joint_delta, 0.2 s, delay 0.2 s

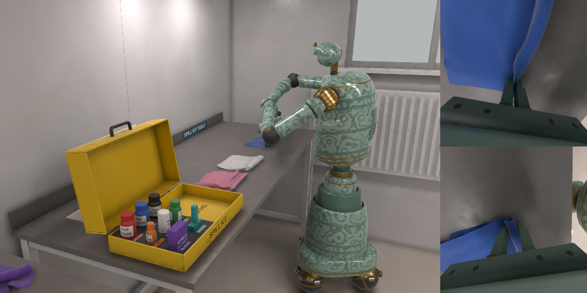R joints 105 17 -118 96 -90 82 -42, 403 -61 22, -33 1 -94, -94 4 33, 23. L joints 59 27 -65 115 108 -136 33, 414 99 16, 4 0 -100, -100 3 -4, 5. Torso joints 289. Base. Camera -260 2138 667, 41 -86 -30, -90 -43 -1

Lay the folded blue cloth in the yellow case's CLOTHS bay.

R525518492604418436634524 L500500500500500500500497 B500500500
